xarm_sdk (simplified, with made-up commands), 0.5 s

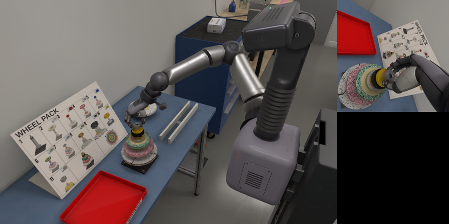R 510 -31 202, -1 0 -100, 77 63 -1, 22, tips 13 22 104, 20 56 105, 5 57 105, -9 35 48. Base. Camera 49 567 806, 38 -71 -59, -88 -47 0
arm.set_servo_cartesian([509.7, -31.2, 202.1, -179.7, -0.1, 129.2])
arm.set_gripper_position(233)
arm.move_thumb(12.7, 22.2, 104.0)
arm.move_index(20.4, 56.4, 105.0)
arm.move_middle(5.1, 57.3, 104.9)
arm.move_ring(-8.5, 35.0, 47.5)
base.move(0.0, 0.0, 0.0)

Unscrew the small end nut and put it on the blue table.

arm.set_servo_cartesian([511.4, -31.8, 202.6, -179.9, -0.1, 194.2])
arm.set_gripper_position(77)
arm.move_thumb(13.2, 44.2, 97.0)
arm.move_index(18.8, 46.7, 102.0)
arm.move_middle(5.1, 46.2, 100.9)
arm.move_ring(-8.5, 35.6, 46.4)
base.move(0.1, 0.1, 0.0)
